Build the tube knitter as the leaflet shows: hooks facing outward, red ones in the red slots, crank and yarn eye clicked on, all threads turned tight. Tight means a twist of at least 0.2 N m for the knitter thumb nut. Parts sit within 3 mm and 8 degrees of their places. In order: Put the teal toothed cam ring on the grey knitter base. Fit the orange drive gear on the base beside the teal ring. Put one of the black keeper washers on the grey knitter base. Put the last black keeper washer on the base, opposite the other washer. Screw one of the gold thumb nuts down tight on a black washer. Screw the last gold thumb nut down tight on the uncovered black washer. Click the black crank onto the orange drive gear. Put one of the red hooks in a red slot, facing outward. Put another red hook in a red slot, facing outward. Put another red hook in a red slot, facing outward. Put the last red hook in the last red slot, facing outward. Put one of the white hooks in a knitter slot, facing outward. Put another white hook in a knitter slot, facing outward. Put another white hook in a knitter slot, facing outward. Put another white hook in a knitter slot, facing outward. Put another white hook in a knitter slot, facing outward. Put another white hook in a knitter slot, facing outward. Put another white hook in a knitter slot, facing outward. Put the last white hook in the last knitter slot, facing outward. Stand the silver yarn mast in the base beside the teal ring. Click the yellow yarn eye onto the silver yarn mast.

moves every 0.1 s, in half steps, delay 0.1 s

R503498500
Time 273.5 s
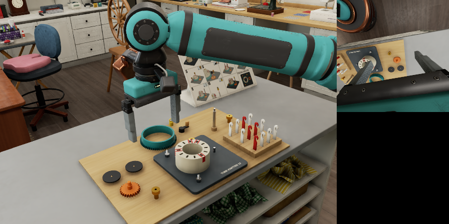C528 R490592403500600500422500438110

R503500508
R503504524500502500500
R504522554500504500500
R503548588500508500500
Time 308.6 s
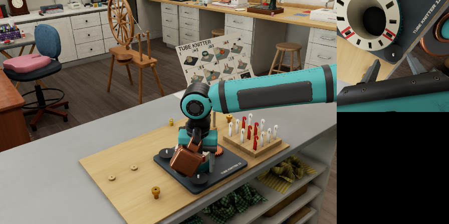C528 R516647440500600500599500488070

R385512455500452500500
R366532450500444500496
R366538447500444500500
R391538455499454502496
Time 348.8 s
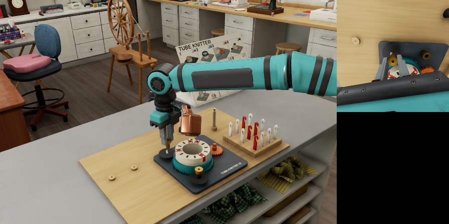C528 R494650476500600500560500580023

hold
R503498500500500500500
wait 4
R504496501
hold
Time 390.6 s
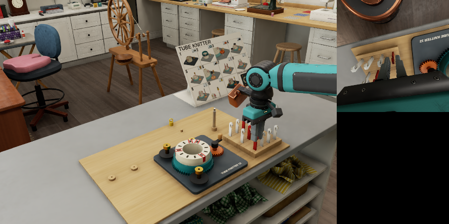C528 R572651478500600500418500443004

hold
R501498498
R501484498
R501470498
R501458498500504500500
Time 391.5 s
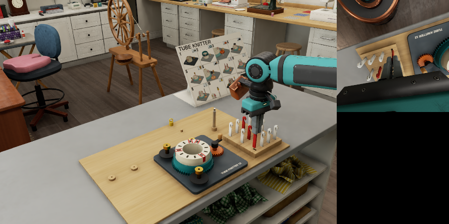C528 R567639477500600500406500465004

R389448475500604500500
R368460472499608502500
R355468469499612502500
R350470468499614502500
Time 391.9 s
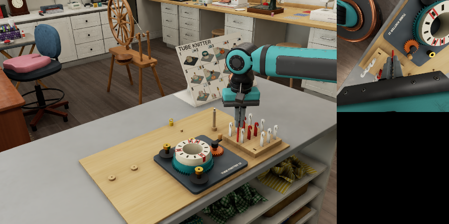C528 R546633473500600500403500526004

R349472466497614500500
R353474467497610500500
R359476467499606502500
R376480472499594502500
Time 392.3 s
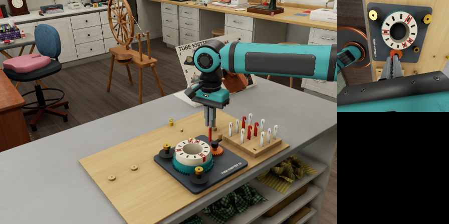C528 R521629468500600500437500578004

R396486476499582502500
R416494480499572502500
R429502484500568500500
R448510489500558500500
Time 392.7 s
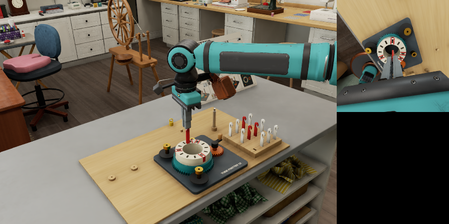C528 R508628465500600500470500596004

R467516492500546500500
R484514497499528502500
hold
R500502500
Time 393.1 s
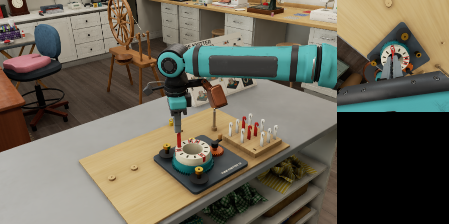C528 R503631464500600500491500600004

hold
hold
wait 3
R506496500
hold
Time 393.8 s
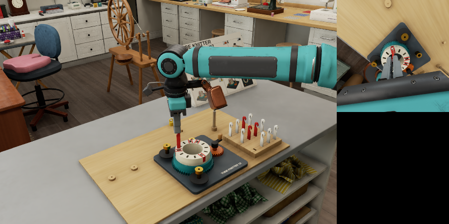C528 R503631464500600500491500600004

hold
hold
R500504500500502500500
R500510500
R500526500
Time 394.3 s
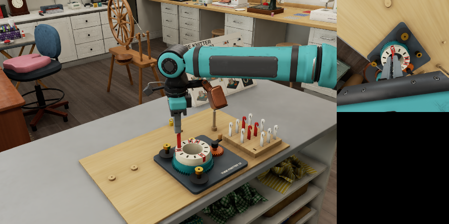C528 R503631464500600500491500600004

R501538498
R501546498
R503550500
R503550500
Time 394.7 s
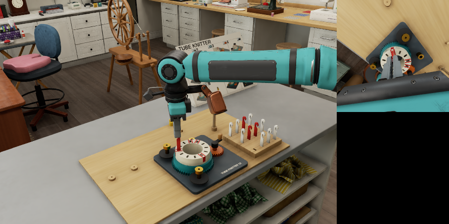C528 R503637464500600500492500600004

R503544500
R503530500
R503516500
R503508500
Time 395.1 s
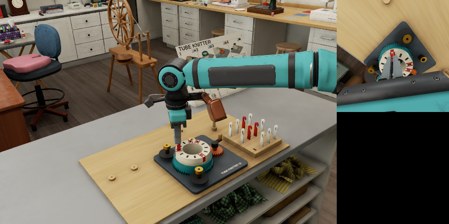C528 R503641464499600500492500600004

R503498500
hold
R503496500
hold
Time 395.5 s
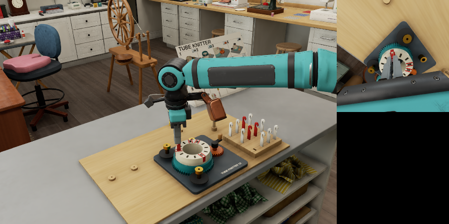C528 R503641464500600499492501600004

hold
R503496500500500500510
R503496500500500500509
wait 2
R503494500
R503480500
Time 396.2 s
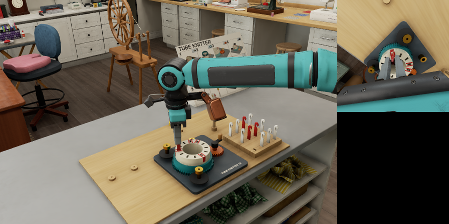C528 R503641464500600499492501600013

R503460500
R506434500502498501500
R513418503502492501500
R532428512500474500500
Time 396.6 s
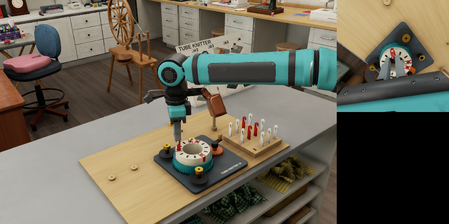C528 R503634464500600500491500600013

R558452524500452500500
R589482541500424500500
R614504552500402500506
R626514557500390500500
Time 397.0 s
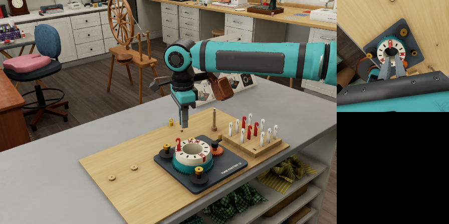C528 R513627469500600500463500593013

R630520558500386500500
R630520558502386501500
R632522559503386500500
R632522559503386500500
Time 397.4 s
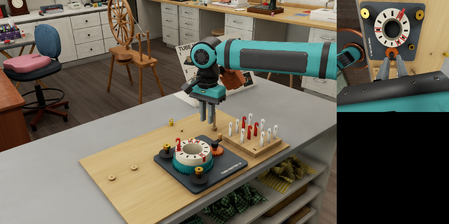C528 R536631479499600499410500544019

R632522559503386500500
R630520558503386500500
R630520558503386500500
R621526553503394500500
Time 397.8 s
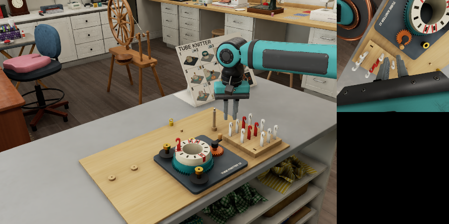C528 R557635489500600499402499481019

R596542542501416498500
R566550528501442498500
R535550515501468498500
R516538506
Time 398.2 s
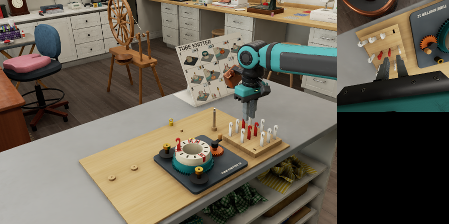C528 R570641494500600500416500445019

R506522502
hold
hold
hold
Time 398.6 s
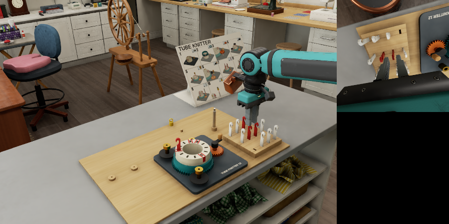C528 R571645495500600500418500442019

hold
hold
R500498497
hold
R500498497
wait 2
R498510499499502502500
